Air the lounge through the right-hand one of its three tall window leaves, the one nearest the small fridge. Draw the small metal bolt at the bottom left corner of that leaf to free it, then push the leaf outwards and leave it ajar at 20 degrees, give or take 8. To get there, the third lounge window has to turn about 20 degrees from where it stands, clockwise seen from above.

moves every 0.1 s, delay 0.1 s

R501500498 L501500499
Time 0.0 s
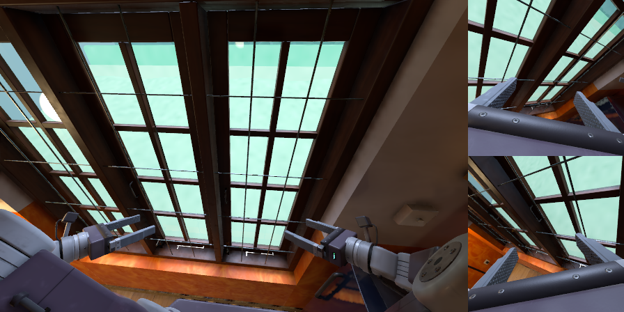C534 R553627326445548569583524550110e556546257 L422627332564542565577470444110e421554272

R500501498 L501501498
R500506499e501507501 L500506498e500507501
R500513499e501514501 L500513499e500514501
R501519499e501520501 L501518499e500519501
R501523499e504522503 L501523499e498522501
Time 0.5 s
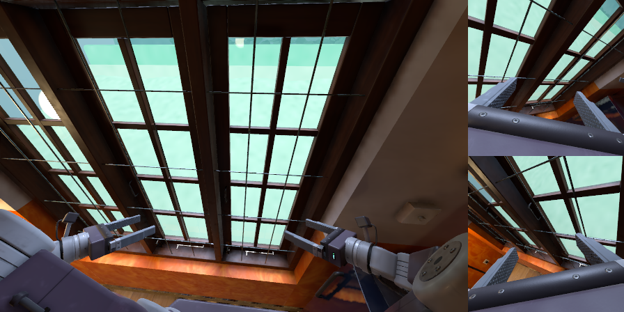C534 R553628326445548568583524550110e556545257 L422627332564542565577470444110e421553273

R501526498e506522504 L500526498e496523502
R500523498e503521502 L500522498e498521501
R500520498e500520501 L501519498e500520501
R501519498e500520501 L501519499e500520501
R501520498e501520501 L500520499e500521501
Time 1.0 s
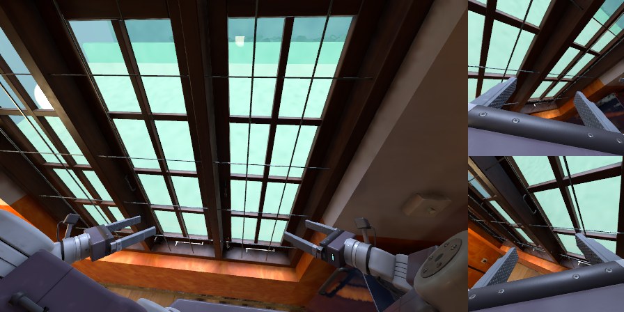C534 R553629326445548569583524550110e557545258 L422628332564542565577470444110e420553273

R501521499e501521501 L500521499e500521501
R500521499e501521501 L501521498e500521501
R500520499e500521501 L501520498e500520501
R501519498e500520500 L500518499e501520501
R501519498e500521500 L500518499e501520501
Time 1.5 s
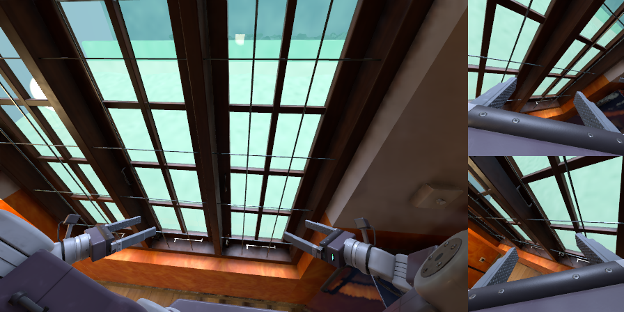C534 R553629326445548568583524550110e557545258 L422629332564542565577470444110e420553273

R501519499e500521501 L501520499e500521501
R500520499e501521501 L501521498e500521501
R500518499e499520500 L500518498e501520500
R500513498e495519497 L500513499e504518499
R501506498e496512498 Le504510500
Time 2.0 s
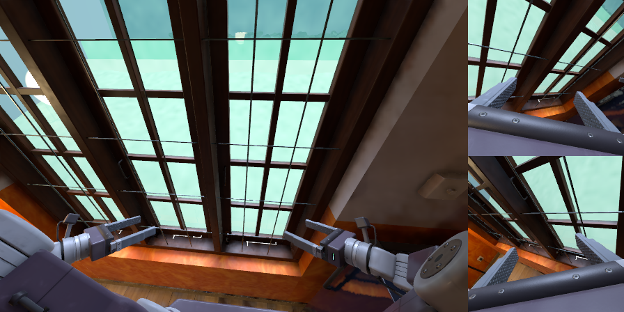C534 R553628326445548568583524550110e557545258 L422628332564542565577470444110e420553273

hold
hold
R500501499
hold
L501501499500500500495
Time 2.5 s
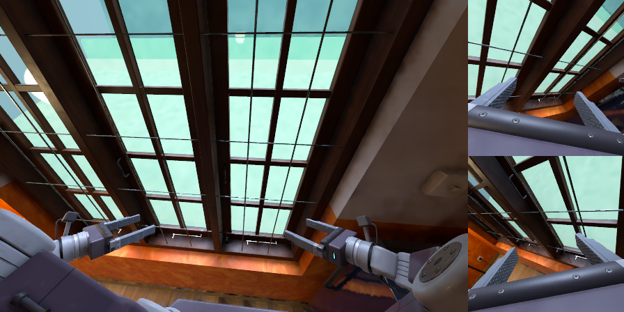C534 R553627326445548568583524550110e556546257 L422626332564542565577470444110e421554273

L505503503498500502500
L512505508495500505491
L520510515492500508500
L525515521489500511488
L529519524488499513500
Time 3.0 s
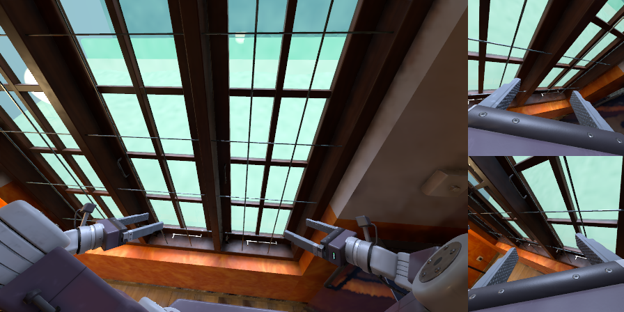C534 R553627326445548569583524550110e556546257 L428630338560553560579471446085e427551274

L530523525488498514488
L531527524488497515500
L531529523489497515487
L531531522491495516500
L532534521492494516486
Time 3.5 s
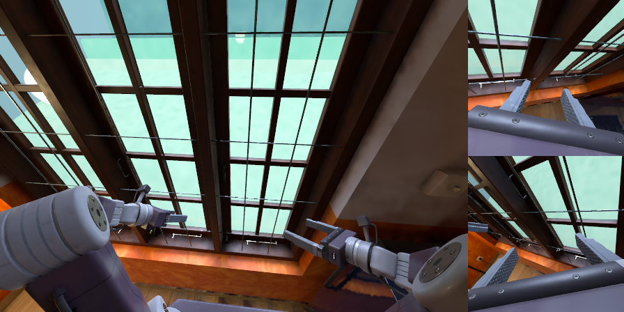C534 R553627326445548569583524550110e555546257 L444644351540578548587483454059e441548278

L532535519494492516500
L532537517495491516485
L531539514498490516500
L531539512501489515500
L528541507503489514500
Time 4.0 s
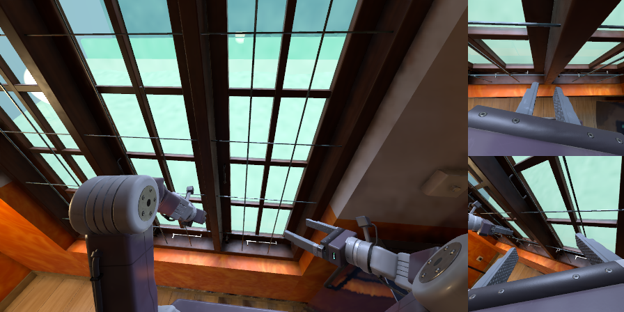C534 R553627326445548569583524550110e555546257 L462665361508590544595507470030e453551291

L526540506506489513500
L525542506509490511500
L523545504511490509497
L520548503511491507500
L518549503511493504500
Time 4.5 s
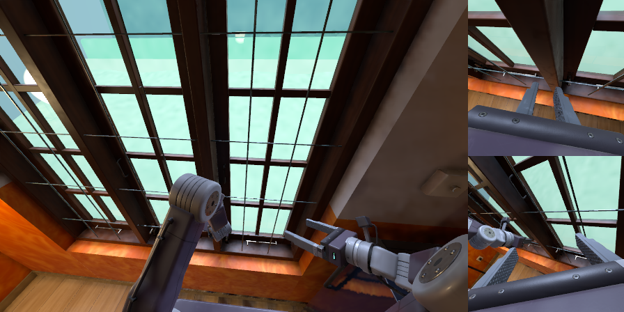C534 R552628326445548569583524550110e555546257 L475688364480582554595529491030e477569309

L515551503511494501500
L513552502510494499500
L512553502508495498500
L511553503507496497500
L510554504507497495500
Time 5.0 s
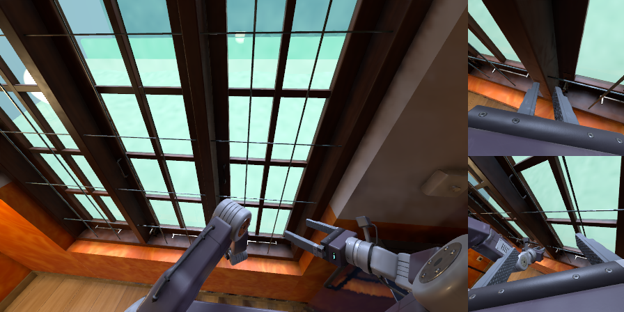C534 R552628326445548569583524550110e555546257 L482716366472571564595531508027e496600316

L510554505506498494500
L511551505504499494500
L512546505504500494500
L511537505503500494500
L508527504502501495500
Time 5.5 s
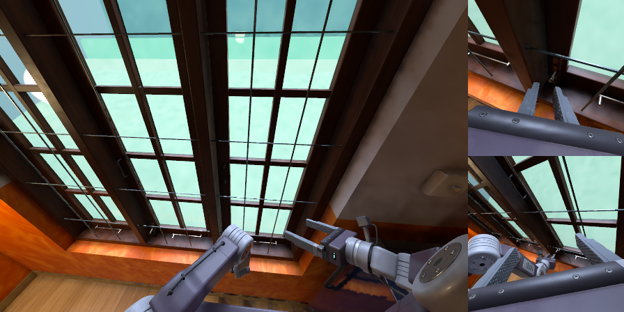C534 R552628326445548569583524550110e555546257 L489742369475567570597521514027e499631314

L505517502501501496500
hold
hold
hold
hold
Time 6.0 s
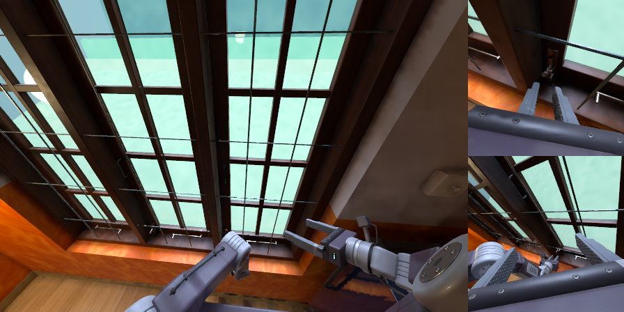C534 R552628326445548569583524550110e555546257 L491748370479568571598517513027e498639313

hold
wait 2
L495502508501502500500
L492504517501504500500
L490507522501504500500
L491508522501504500500
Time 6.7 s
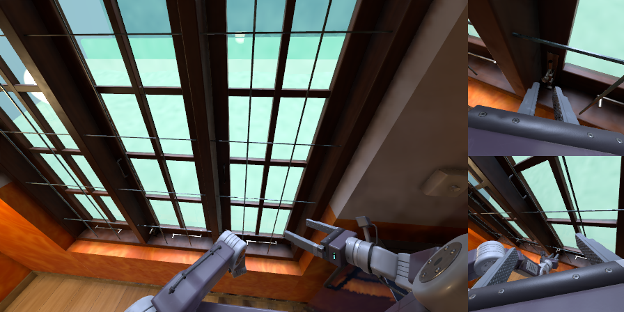C534 R552628326445548569583525550110e555546257 L489749375481567572598517510027e495641315

L493509518
L496509514
L497509510
L497508508
L498504504
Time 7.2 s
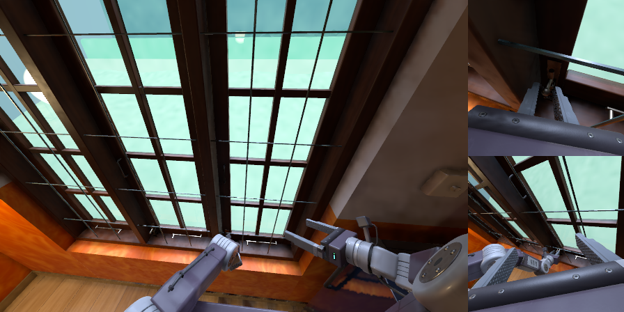C534 R552627326445548569583524550110e555546257 L487754384483566573598517507027e487648316

L499501501
hold
L499499499500500500473
hold
hold
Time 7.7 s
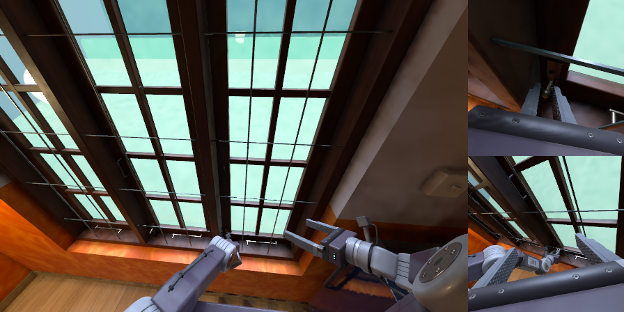C534 R552628326445548569583524550110e555546257 L486755385483567573598517507015e486650316

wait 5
L500499498
hold
hold
hold
L500495498
L500491498
L500488498
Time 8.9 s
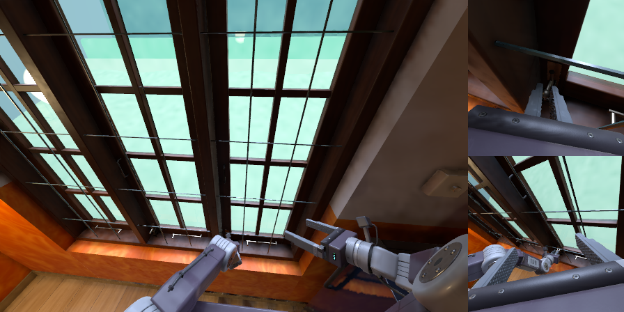C534 R552628325445548568583524550110e555546256 L486754385483567573598517507015e486650316

L500487498
L500488498
L500490498
L500493498
L500495498500500500513
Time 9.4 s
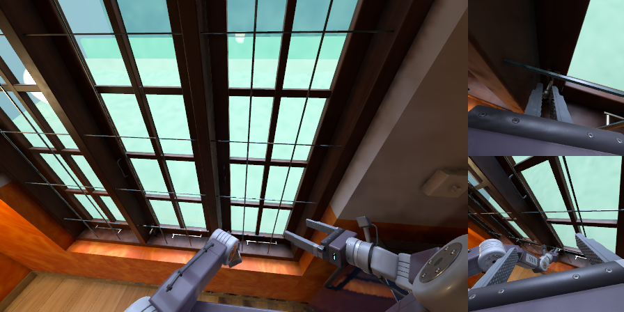C534 R552628325445548569583524550110e555546256 L486749385483567573598517507015e488643318

hold
hold
hold
hold
hold
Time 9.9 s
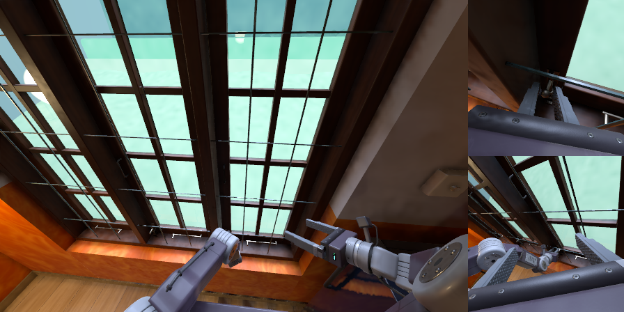C534 R552627325445548569583524550110e555546257 L486749385483567573598517507028e488642319

hold
hold
L501492492
L503485483
L508483472500499500500
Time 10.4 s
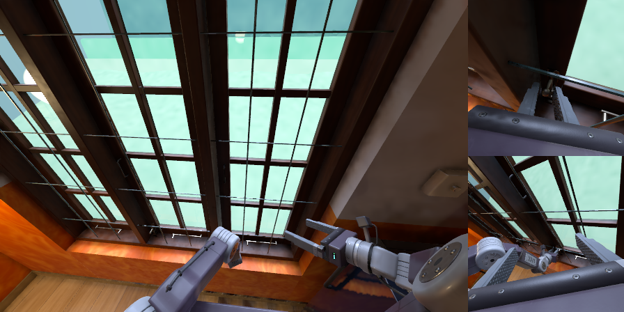C534 R552628325445548568583524550110e555546256 L487747383483567573598517507028e489641319

L513482465499497500486
L521477466499499501500
L529472470498503501483
L535468476499505501500
L538466483500506499495
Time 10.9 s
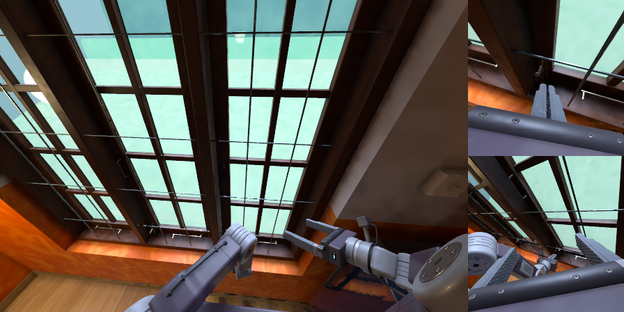C534 R552628326445548569583525550110e555546257 L498734367484568571598518505003e502627313

L539466487501506498500
L540465489501506497500
L541465490501506495500
L542465492501507494500
L542465496501506493500
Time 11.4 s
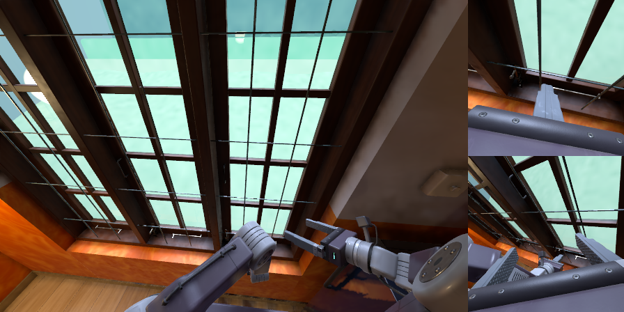C534 R552628326445548568583525550110e555546257 L519716360497568574599512494000e511609303

L540468502501505492500
L528481517501503493500
L515494533502502495500
L506501542503502497500
L502502543503502499500
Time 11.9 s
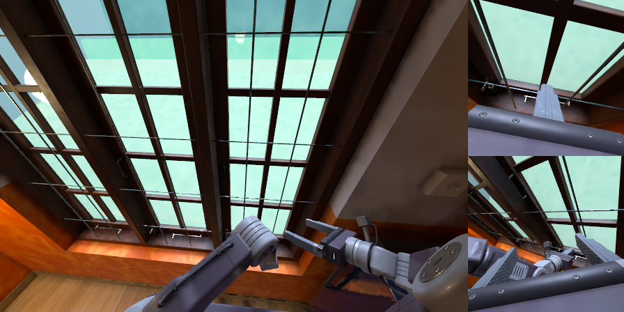C534 R552628326445548569583524550110e555546257 L535706369509565575599501487000e510601302

L500502536503502499500
L500501529503502499500
L500500522503502499500
L500500517
L499501509
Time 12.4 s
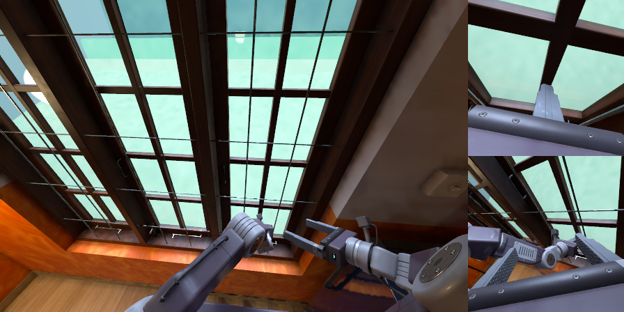C534 R552628326445548569583524550110e555546257 L537707385512562578599501484000e505609310

hold
L499499499501500500500
hold
hold
L498500505
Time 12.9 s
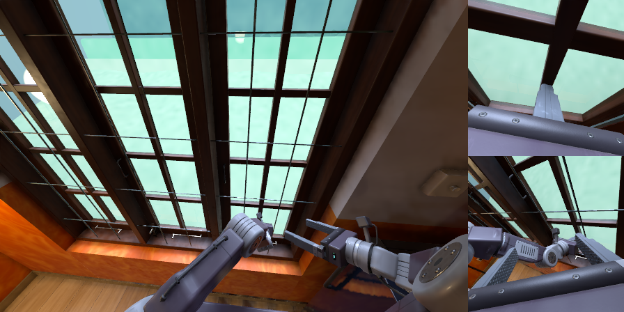C534 R552628326445548569583524550110e555546257 L537707387512561578599501484000e505610310

L498500510501501499500
L498500513
L499500516501501500500
L499500518502501500500
L500499518
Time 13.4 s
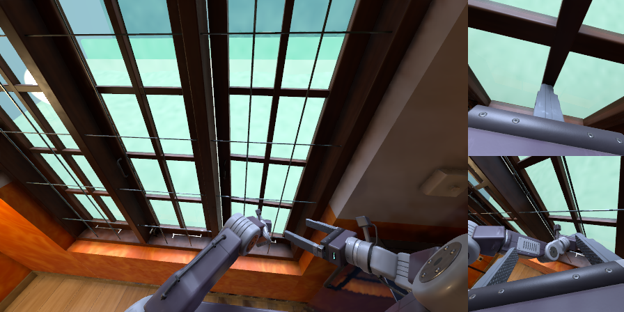C534 R552627326445548569583524550110e555546257 L537707394513560579599501483000e503613313

L501499517502501499500
L502498517502501499500
L502499516502501500500
L502499516502501500500
L502499515502501499500
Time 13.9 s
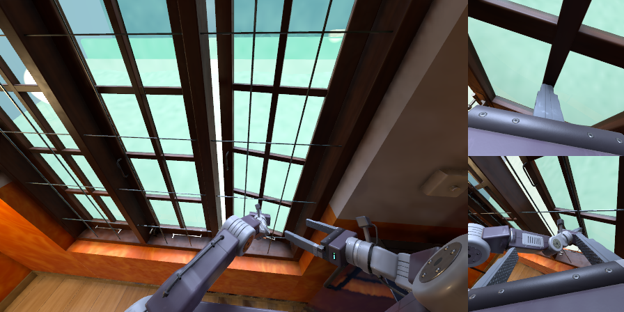C534 R552627326445548569583524550110e555546257 L538707403514558580598501481000e500620315

L502499513
L501499507501501500500
L500499501
hold
hold
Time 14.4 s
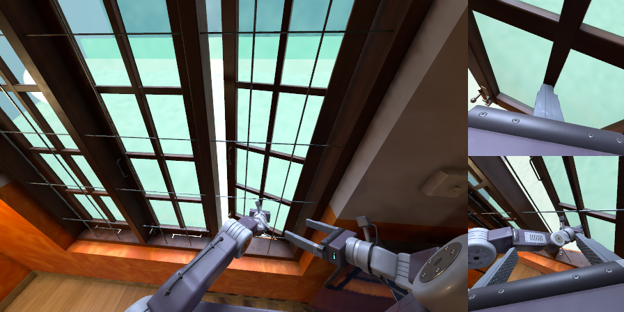C534 R552628325445548568583525550110e555546256 L539707408516556581598501480000e499625316

hold
hold
L497499498
hold
hold
hold
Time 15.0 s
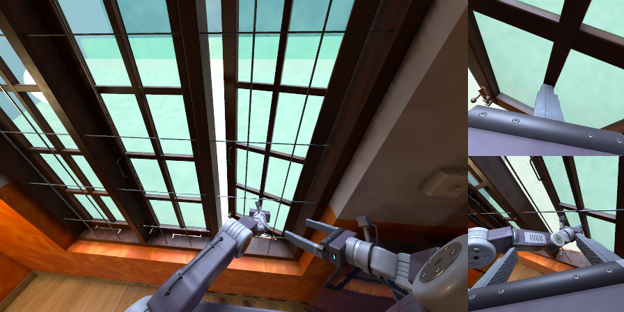C534 R552628325445548569583525550110e555546256 L539707408516556581598501480000e499625316

L497499488499499499500
L495499477498499499500
L494499466497498500500
L493499458497497501500
L494499452496497501500
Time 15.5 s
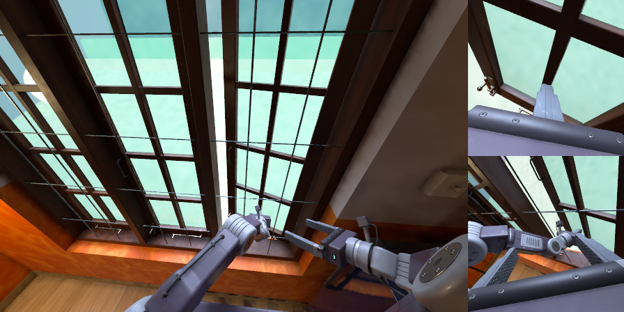C534 R552628325445548568583525550110e555546256 L538707397514559580598500482000e501617315

L495499450495497501500
L496498450495497501500
L495496450495497501500
L495496450495496501500
L495496450496496501500
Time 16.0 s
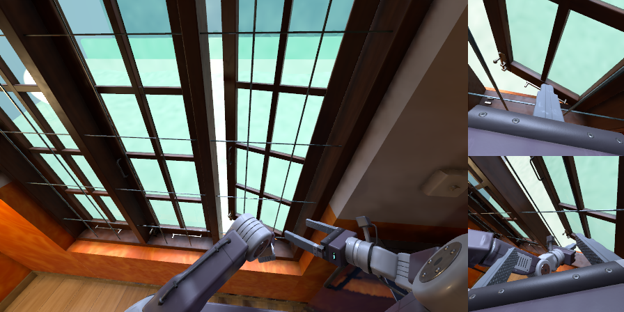C534 R552628326445548568583525550110e555546257 L535706371510565575599500486000e508604305

L495496454495498501500
L495496460495499501540
L496498470496499501540
L497499480497499501540
L498499489498500500540
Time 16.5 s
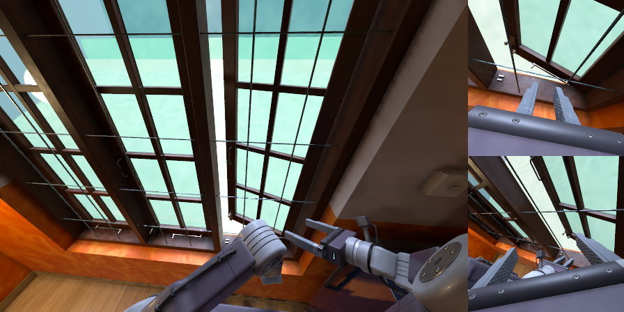C534 R552628326445548568583525550110e555546257 L534704351507570571599501489040e513595295

L498499495499500500540
L498500499500500500540
L499500500500500500530
hold
L499499499
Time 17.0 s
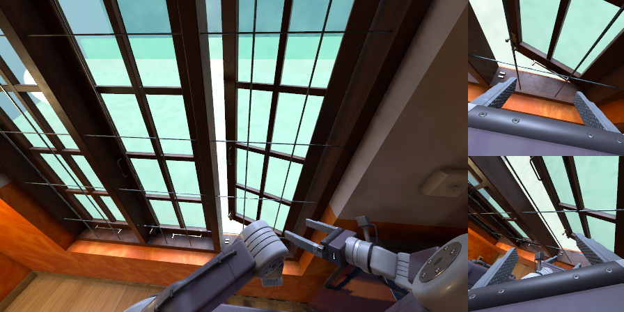C534 R552628326445548569583525550110e555546257 L533704350507571570599500489110e513594293

hold
hold
hold
hold
L500500500
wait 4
